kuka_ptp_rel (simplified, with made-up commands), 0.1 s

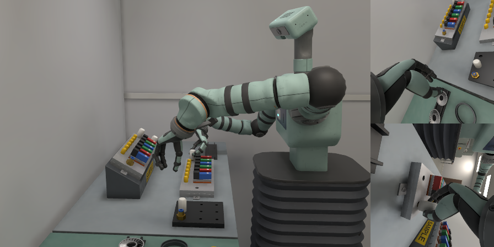R joints 11 42 -4 105 124 -93 -94, 415 -222 56, 58 43 -69, -57 82 3, 19, tips 12 23 104, 17 55 105, 3 55 105. L joints 90 104 -93 107 128 -49 -5, 451 398 218, 0 0 -100, -86 51 0, 25, tips 13 -21 105, 18 -58 105, 3 -58 105. Torso joints 310. Base. Camera 344 1320 549, 7 -97 -22, -100 -7 0

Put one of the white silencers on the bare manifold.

R: PTP_REL {A1 0.51, A2 0.25, A3 -0.18, A4 0.27, A5 -0.13, A6 -0.58, A7 1.46}
R: GRIP(4.5)
L: GRIP(25.0)
